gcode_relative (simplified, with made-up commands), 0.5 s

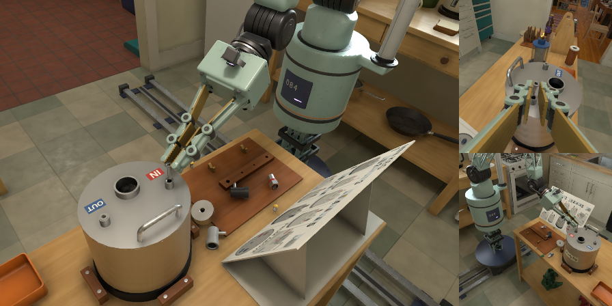R 829 207 267, 85 17 -50, 21 -98 1, 12. Camera 1094 581 720, -54 -49 -69, -73 68 9

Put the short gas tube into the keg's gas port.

G91 G1 X0.3 Y-0.2 Z-18.8 A-4.9 B-0.9 C0.1 S0.0
